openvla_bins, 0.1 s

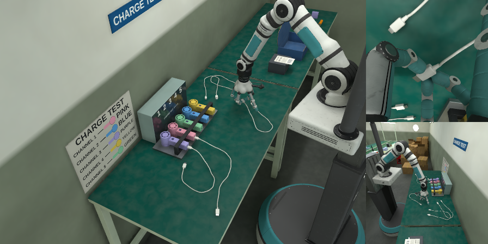R 337 -115 1891, 6 75 66, -94 26 -21, 15, tips 0 -16 131, 102 -33 138, 9 13 132, -9 13 132, -102 -33 139. Base. Camera 1218, -7 -76 -65

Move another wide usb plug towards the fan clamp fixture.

125 136 117 126 124 123 0 128 128 128 128 128 128 128 128 128 128 128 128 128 128 128 128 128 128
